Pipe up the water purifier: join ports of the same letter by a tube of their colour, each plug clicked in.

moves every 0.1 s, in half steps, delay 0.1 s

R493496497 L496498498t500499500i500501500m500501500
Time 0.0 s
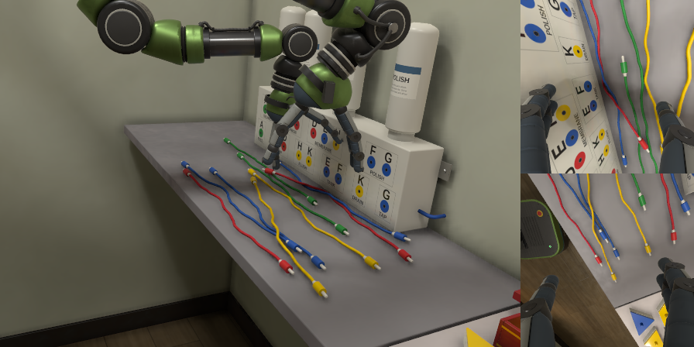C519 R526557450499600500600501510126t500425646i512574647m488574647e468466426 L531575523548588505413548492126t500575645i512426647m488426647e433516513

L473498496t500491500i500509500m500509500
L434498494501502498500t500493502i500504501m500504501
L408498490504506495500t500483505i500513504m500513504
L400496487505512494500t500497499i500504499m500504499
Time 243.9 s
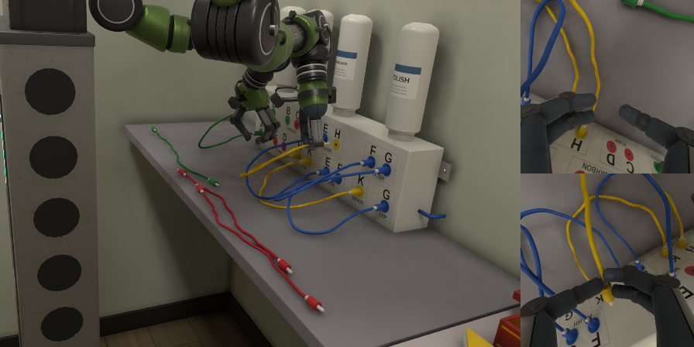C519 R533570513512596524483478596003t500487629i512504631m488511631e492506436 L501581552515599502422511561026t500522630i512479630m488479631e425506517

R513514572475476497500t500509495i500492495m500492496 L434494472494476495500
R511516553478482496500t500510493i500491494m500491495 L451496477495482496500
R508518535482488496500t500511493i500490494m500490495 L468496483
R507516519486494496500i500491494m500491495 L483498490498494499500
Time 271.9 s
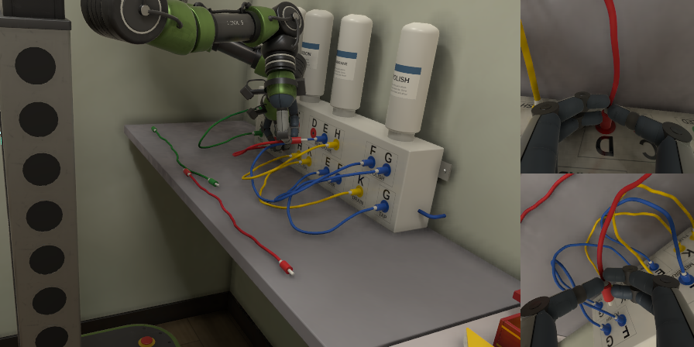C519 R520566505523596514513483598003t500488629i512504631m488511631e448504454 L517594582511599506451500587001t500509628i512494630m488488631e442502566

hold
L493500497
R496498498
hold
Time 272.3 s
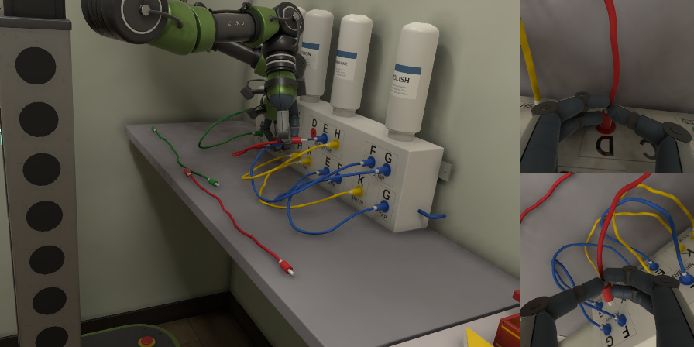C519 R520566505522596514513483598003t500488629i512504631m488511631e447504454 L517594582511599506451500587001t500509628i512494630m488489631e441502566

hold
hold
L500500500
L505500504
L512498508
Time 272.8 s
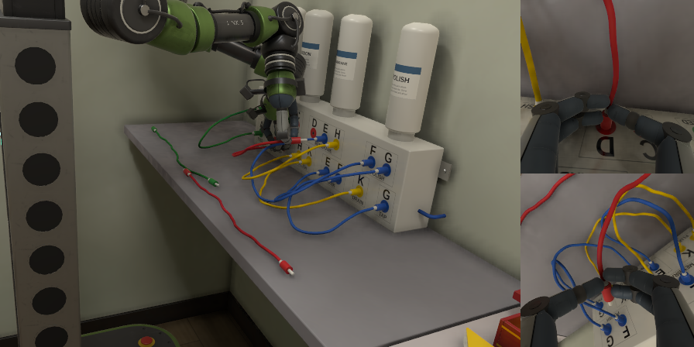C519 R520566505523596514513483598003t500488629i512504631m488511631e447504454 L517594582510599506451500587000t500509628i512494630m488489631e441502566

L517496510
L525494512
L531492514
L531492514
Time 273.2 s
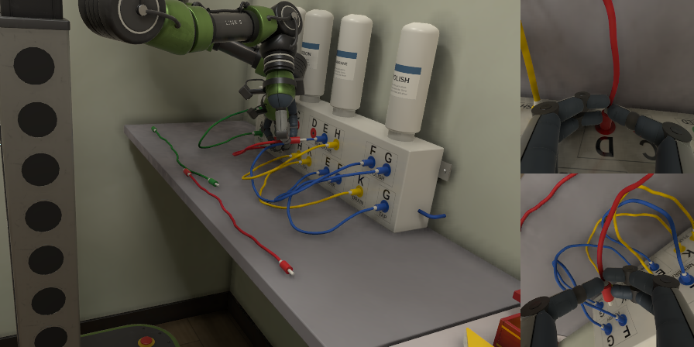C519 R519566505523596514513482598003t500488629i512504631m488511631e447504454 L517594582510599506451500587001t500509628i512494630m488488631e443501566

L531490514
L528492515
L528494515
L528496515
L530498512
L531496510
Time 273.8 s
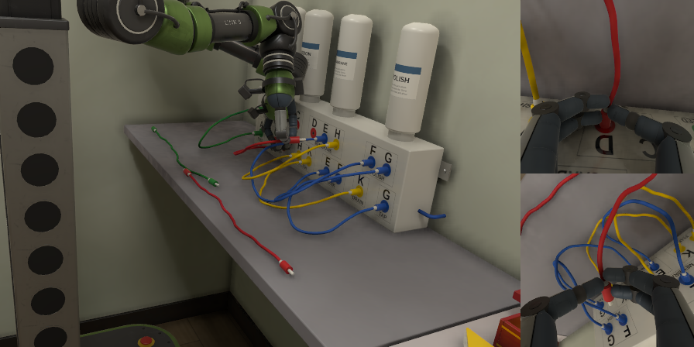C519 R519566504523596514513482598003t500488629i512504631m488511631e447504454 L518594583509599506451499587001t500509627i512494630m488488631e444501566

L533494511
hold
L532494512
L531496514
L529496513
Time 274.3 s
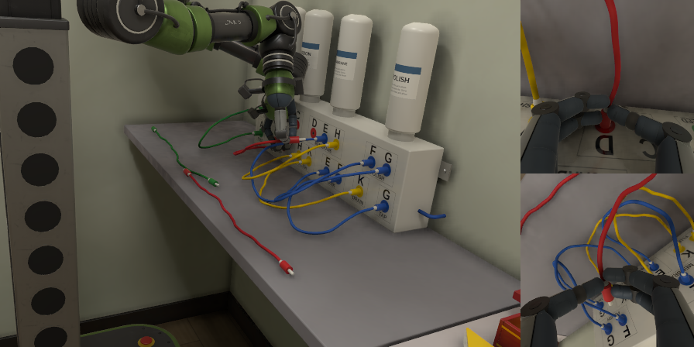C519 R519566505523596514513482598003t500488629i512504631m488511631e447504454 L518594583509599506451499587001t500509627i512494630m488488631e444501566

L519496507
L506498501
L501498498
L497500497
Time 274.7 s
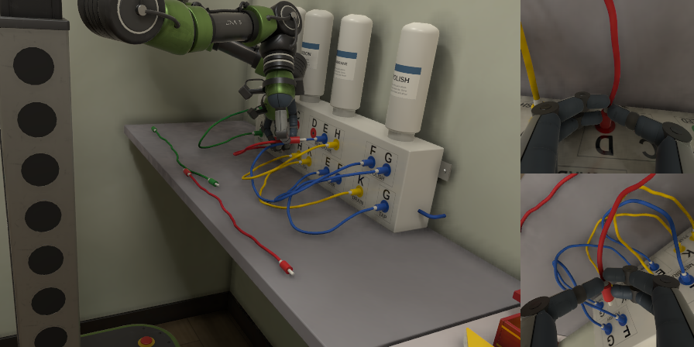C519 R519566505523596514513482598003t500488629i512504631m488511631e447504454 L518594583510599506451500587001t500509627i512494630m488488631e443501566

hold
hold
hold
L496498498
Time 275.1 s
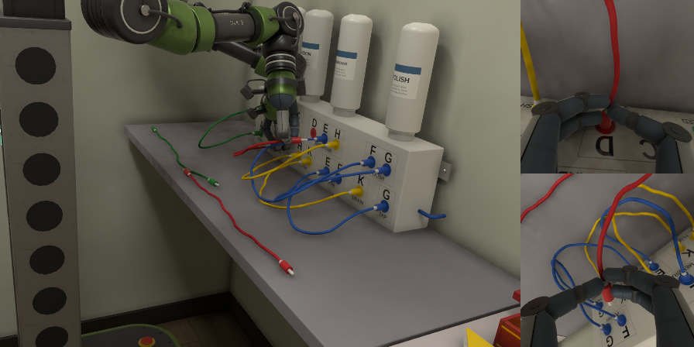C519 R520566505523596514513483598003t500488629i512504631m488511631e448504454 L517594582511599506451500587001t500509628i512494630m488488631e442502566

L493498497
hold
hold
L493500497
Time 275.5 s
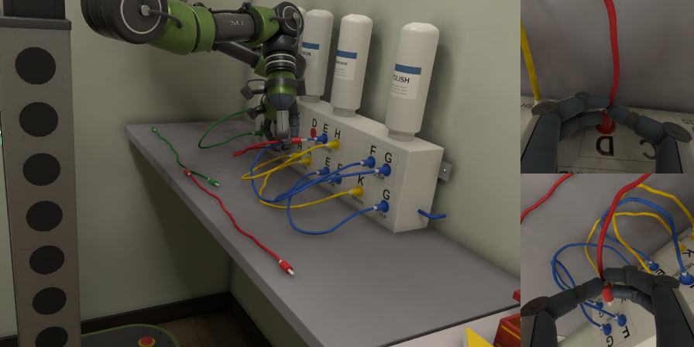C519 R520566505523596514513483598003t500488629i512504631m488511631e447504454 L517594582511599506451500587001t500509628i512494630m488488631e441502566

hold
hold
hold
L485500493
L476498489
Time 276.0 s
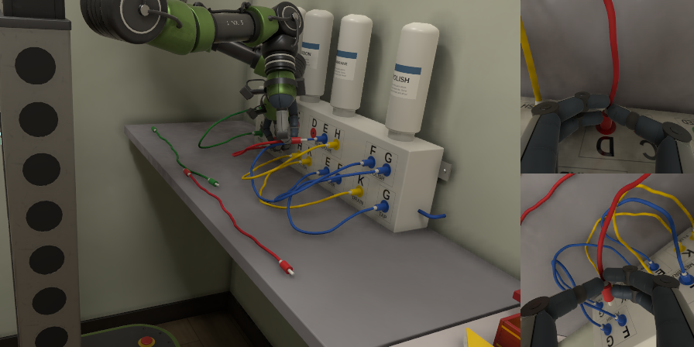C519 R520566505523596514513483598003t500488629i512504631m488511631e447504454 L517594582511599506451500587000t500509628i512494630m488489631e441502566

L469498486
L465498486
L470496488
L478496490t500493496i500507495m500508496
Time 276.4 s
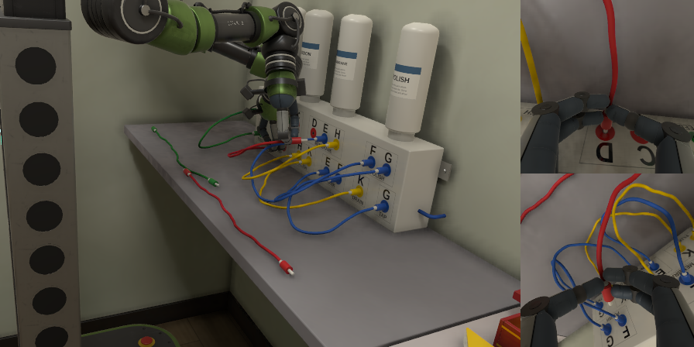C519 R520566505523596514513483598003t500488629i512504631m488511631e447504454 L514594580510599506451500587000t500508627i512494631m488489631e437503565

L485498493t500497499i500505497m500505498
L491498496
L495498497i500505497
Lt500498500i500503498m500503498
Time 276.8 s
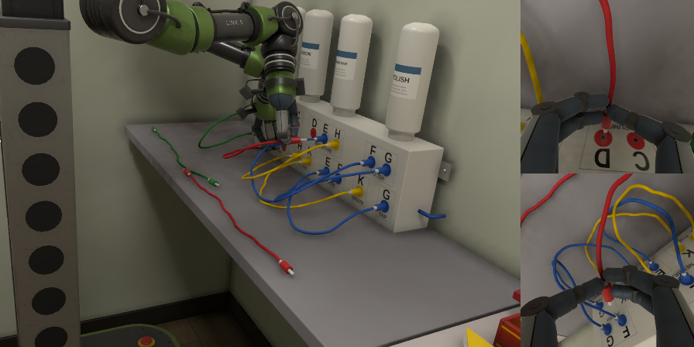C519 R519566505523596514513483598003t500488629i512504631m488511631e447504454 L511593579510599506451500587000t500508628i512493632m488489631e434504565

hold
hold
hold
hold
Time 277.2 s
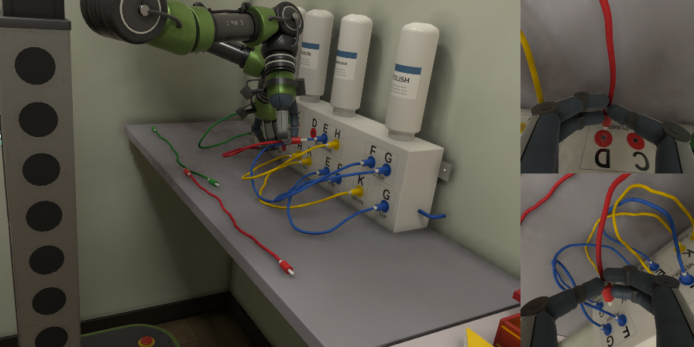C519 R519566505523596514513483598003t500488629i512504631m488511631e447504454 L511593579510599506451500587001t500509629i512493632m488489631e434504565

hold
L478474499498484499500
L457452498499470497500
L439444498497460497500
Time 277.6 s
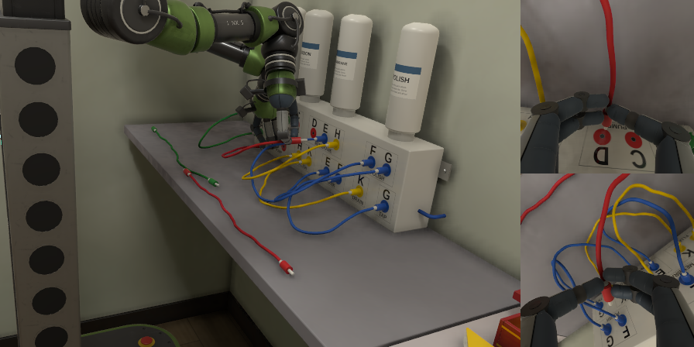C519 R520566505522596514513483598003t500488629i512504631m488511631e447504454 L509591579511599506448501585001t500509629i512493632m488489631e433504565

L436456499497458497500
L444488498496460498500
L454520499498466499500i500504498m500503499
L468554498498476499500t500497498m500504498
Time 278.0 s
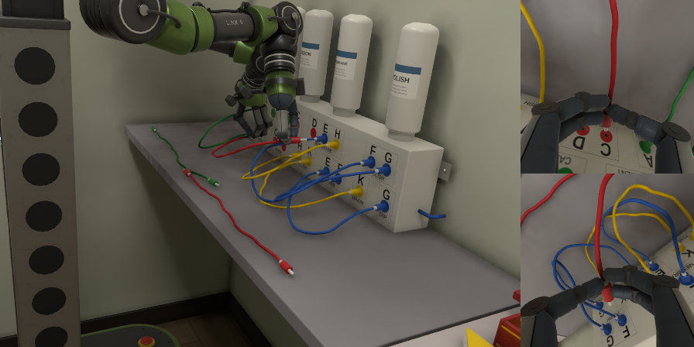C519 R519566505523596514513483598003t500488629i512504631m488511631e447504454 L500586578511599507429503571000t500509629i512494631m488490631e424506566

L478576499498484499500t500496498i500504498
L487578499m500505498
L494570499t500495497i500504497
L496550500t500494497i500505497
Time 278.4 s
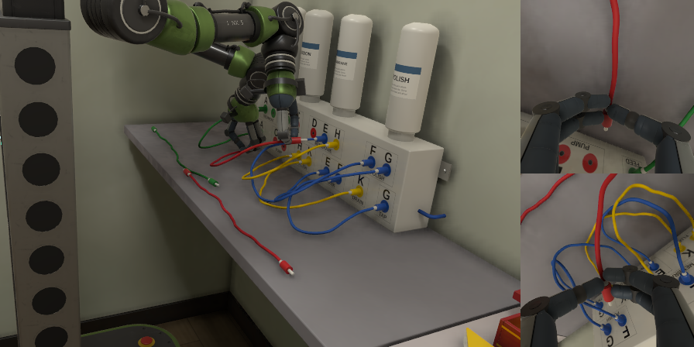C519 R520566505523596514513483598003t500488629i512504631m488511631e447504454 L496597578511599507423504564000t500509629i512495631m488490631e425506566

L498530499500500500500t500494496m500506497
L496516498t500493496i500506497
Li500506496m500507496
Lt500492496
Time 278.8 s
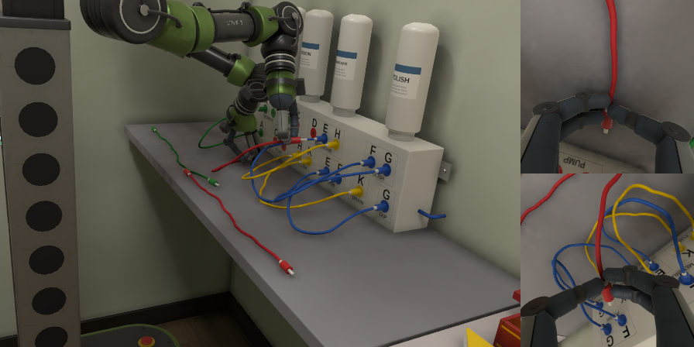C519 R519566505523596514513483598003t500488629i512504631m488511631e447504454 L496602578511599507423504564000t500509628i512495631m488490631e428505566

Lt500492495i500507495m500508496
hold
Lt500491494i500508495m500509495
hold
hold
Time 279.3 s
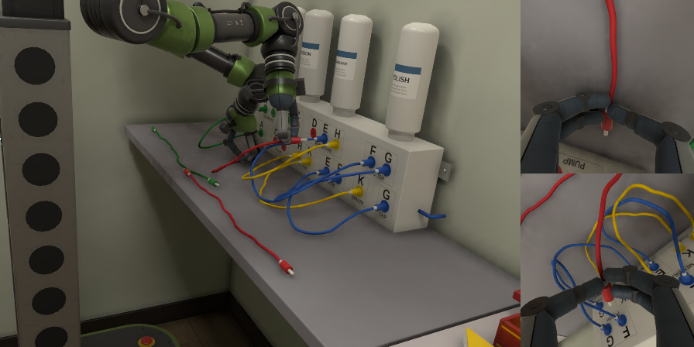C519 R519566505523596514513483598003t500488629i512504631m488511631e447504454 L496603578511599507423504564000t500508628i512495631m488490631e428505566

Lt500497497i500501497m500504497
Lt500506500i500492499m500496499
Lt500511502i500487500m500492500
Lt500512503i500487501m500491501
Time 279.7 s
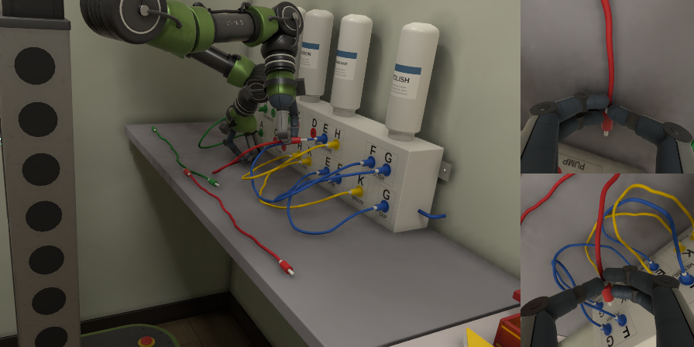C519 R520566505523596514513483598003t500488629i512504631m488511631e447504454 L496603578511599507423503564003t500510627i512492630m488489630e428505566

Li500492501m500494501
hold
hold
L497492501
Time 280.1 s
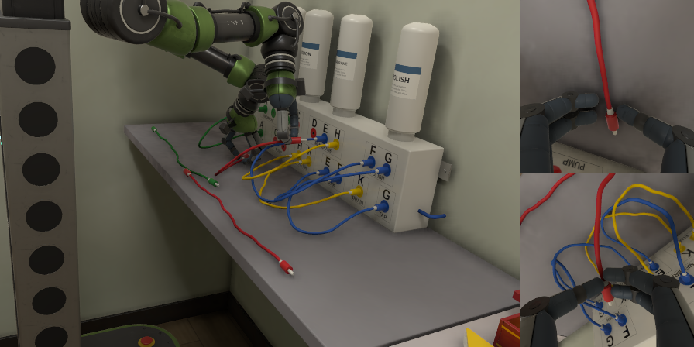C519 R520566505523596514513483598003t500488629i512504631m488511631e447504454 L496603578510599507423503564021t500519629i512482631m488481631e428505566

L497470501
L500450500
L498444499t500499500
L498450499t500502500i500497500m500498500
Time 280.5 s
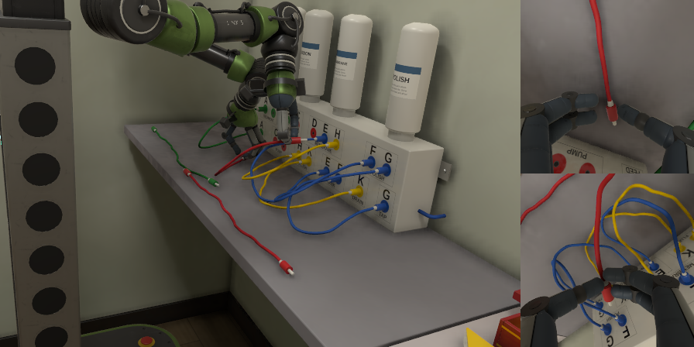C519 R520566505523596514513483598003t500488629i512504631m488511631e447504454 L496598578510599507423504564022t500521630i512482631m488481631e426506566

L498462499
L498474499i500498500
L498484499
hold
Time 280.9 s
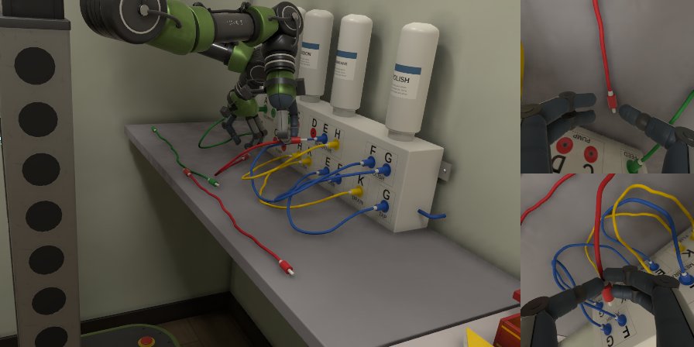C519 R519566505523596514513483598003t500488629i512504631m488511631e447504454 L496592578511599507423504564026t500522630i512479631m488480631e423506566

hold
hold
L498510504500488500500t500498500i500502500m500502500
L497522505500474500500t500497498i500502499m500502499
L499530506500464500500t500493496i500505498m500505498
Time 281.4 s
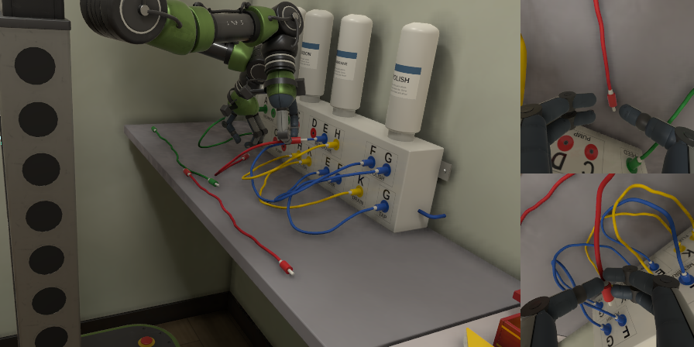C519 R519566505523596514513483598003t500488629i512504631m488511631e447504454 L496592578510599507422503563026t500522630i512479631m488480631e423506566

L499532506500462500500t500497498i500502499m500502499
L500532504500468500500t500495498i500504499m500504499
L498532504500474500500t500500501i500501500m500501500
L497532501t500502502i500499501m500499501
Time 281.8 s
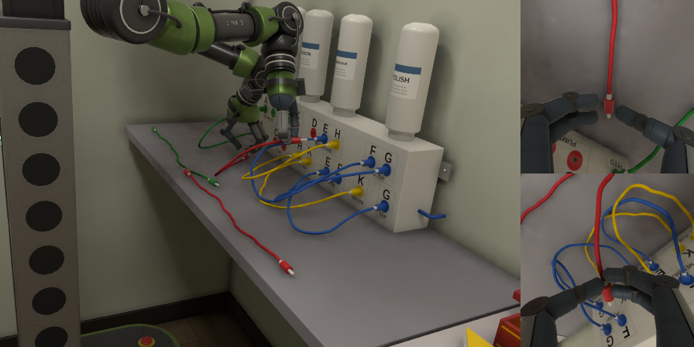C519 R520566505523596514513483598003t500488629i512504631m488511631e447504454 L496597579509599509411503546017t500517627i512483629m488483630e428505567

L497530501
L497526501
L498520499
hold
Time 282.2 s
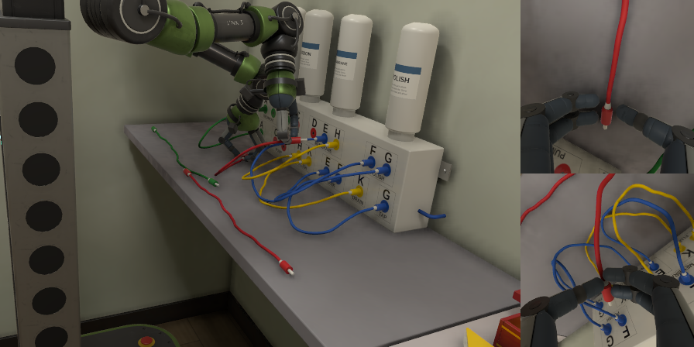C519 R519566505523596514513483598003t500488629i512504631m488511631e447504454 L496602579508599510408503540019t500519629i512482630m488483630e432504567

hold
L498504499
Lt500497501i500504500m500504500
Li500505500m500505500
L498504499t500497501
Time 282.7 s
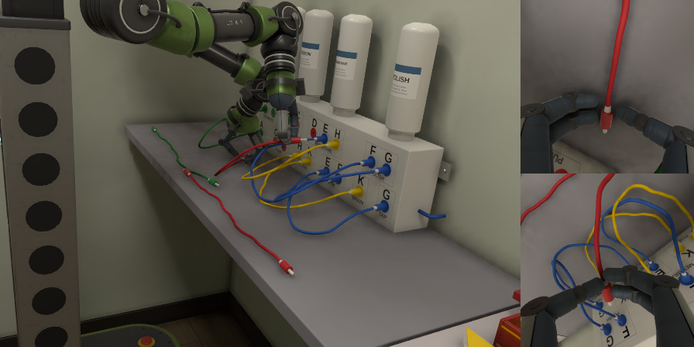C519 R519566505523596514513483598003t500488629i512504631m488511631e447504454 L496603580508599510408503540019t500518628i512482630m488483630e433504567

Lt500497501i500505500m500505500
Lt500497501i500505500m500505500
Lt500497501m500505500
Lt500502501i500504500m500499500
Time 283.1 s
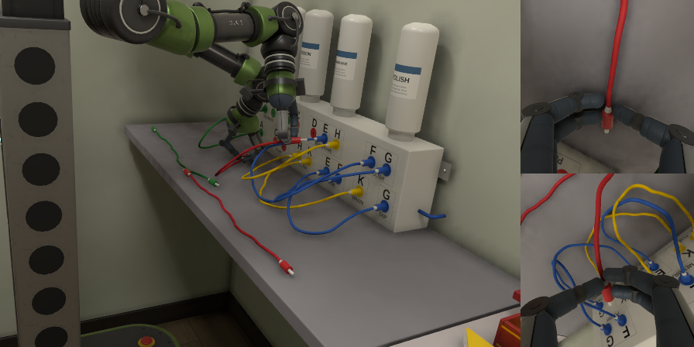C519 R519566505523596514513483598003t500488629i512504631m488511631e447504454 L496603579508599510408503540009t500514628i512489630m488488631e433504567

Li500505500
hold
Li500505500
Li500505501
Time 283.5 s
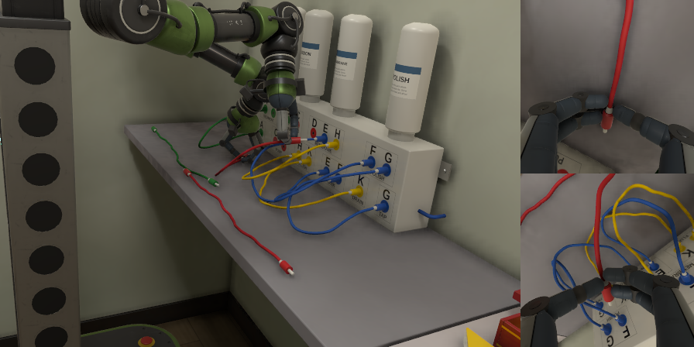C519 R519566505523596514513483598003t500488629i512504631m488511631e447504454 L496603579508599510408503540008t500515628i512493630m488487631e433504567

hold
Li500505501
Lt500498500i500501499m500503499
Lt500493497i500505497m500507497
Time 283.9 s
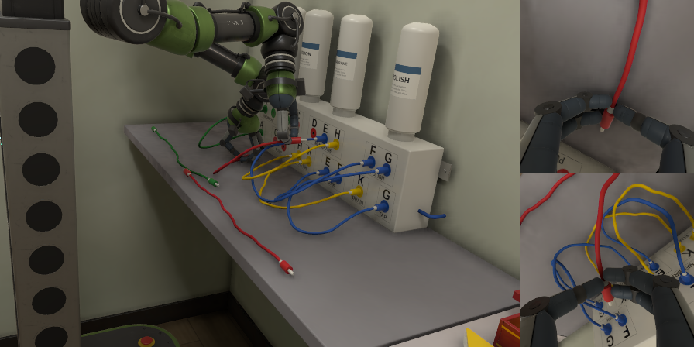C519 R519566505523596514513483598003t500488629i512504631m488511631e447504454 L497603579508599510408503540007t500516628i512497631m488487631e433504567

Lt500488493i500508494m500510494
Lt500488493i500509494m500510494
hold
hold
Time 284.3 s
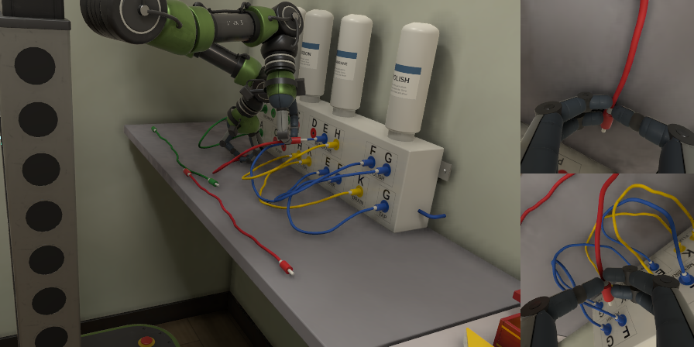C519 R520566505523596514513483598003t500488629i512504631m488511631e447504454 L496604579508599510408503540003t500513627i512497629m488489630e433504567

hold
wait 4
L496496500
L496480498
L496462498t500491495i500507496m500508496
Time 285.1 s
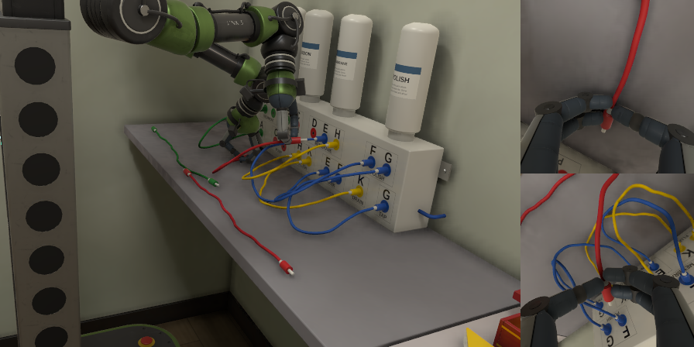C519 R520566505523596514513483598003t500488629i512504631m488511631e447504454 L496603579508599510408503540003t500513627i512497629m488489630e433504567

L497456497t500493497i500506497m500506497
L497462497
L496476498
Lt500496498i500504498m500504498
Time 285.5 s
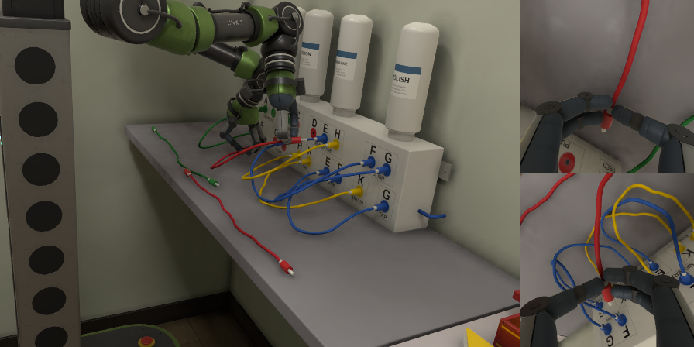C519 R519566505523596514513483598003t500488629i512504631m488511631e447504454 L496597579508599510408503540003t500513628i512497630m488489630e429505567

hold
hold
hold
L498460499497500492500
L500424500493502486500
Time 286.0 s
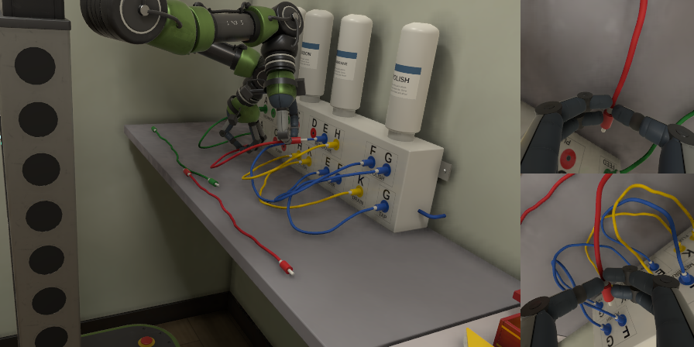C519 R520566505523596514513483598003t500488629i512504631m488511631e447504454 L496596579508599510408503540004t500514628i512497630m488489630e429505567

R501498498 L500398500491508481500
R503498499 L503396499490514478500t500494497i500505497m500505497
R505498498 L507404499491522481500t500493497i500506497m500506497
R505500498 L516418499492528483500t500492496i500507496m500507497
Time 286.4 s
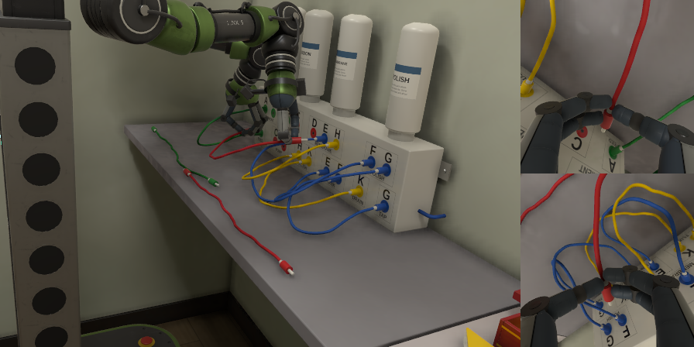C519 R520566505523596514513483598003t500488629i512504631m488511631e447504454 L496583579517598505411513543004t500514628i512497630m488489630e418507567

R506500496 L523436498495534491500t500491495i500508495m500508496
L528456497501536498500
R502500496 L533482495505536504500t500495498i500504498m500505498
L536506494509534509500t500496498
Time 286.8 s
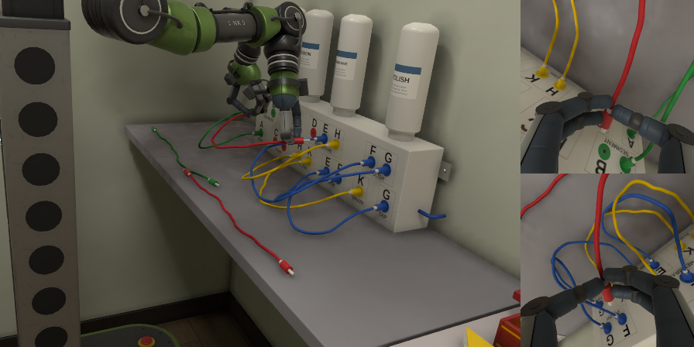C519 R521566505523596514513482598003t500488629i512504631m488511631e448505455 L500571579524597498421521557003t500513628i512497630m488489630e415507567

R496500498 L534536494514532513500
R493500497 L531558495516530514500t500495498
R492500498501500498500 L528578496516524514500
R492498498 L523588498515520511500t500494497i500505497
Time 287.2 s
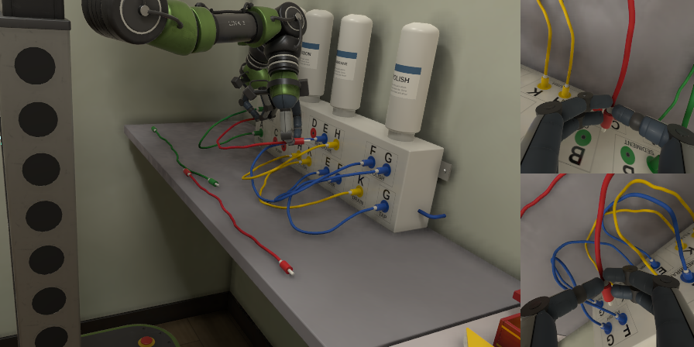C519 R521566504523596514513483598003t500488629i512504631m488511631e447505455 L505574578519598500431513571004t500514628i512497631m488489631e423506567

R494498499 L521582498512514508500t500493496i500506496m500506497
L515570500508510506500t500491495i500507495m500507496
R496498500 L511550501505506503500t500490494i500508495m500508495
L505532503t500489494i500509495m500509495
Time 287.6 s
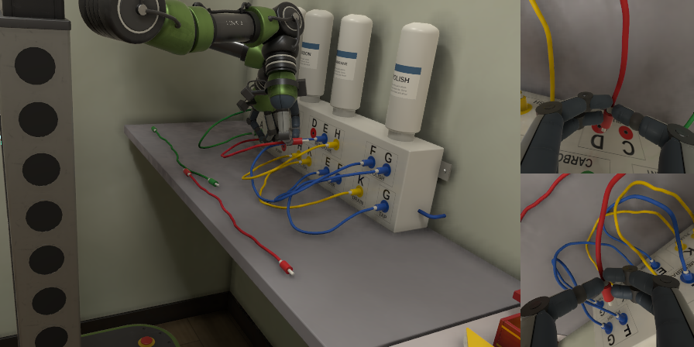C519 R520566504523596515513482598003t500488629i512504631m488511631e447504454 L510589578512599506439502579003t500514628i512497630m488489631e433504565

L502516501t500490494i500508495
Lt500494497i500505497m500506497
Lt500496498m500505498
hold
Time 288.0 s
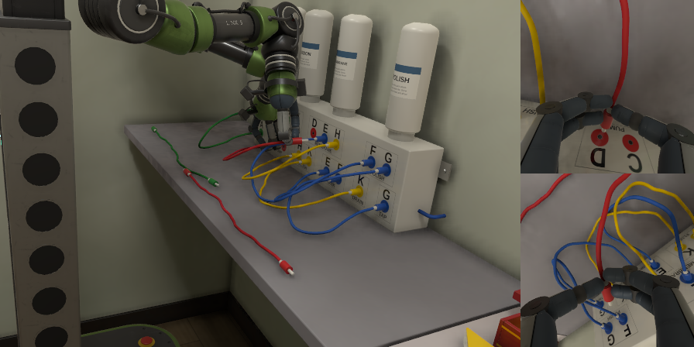C519 R520566504523596515513482598003t500488629i512504631m488511631e447504454 L511593578511599507440501580003t500513628i512497630m488489630e436504565

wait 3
R498500499
hold
hold
L505498504499502502500
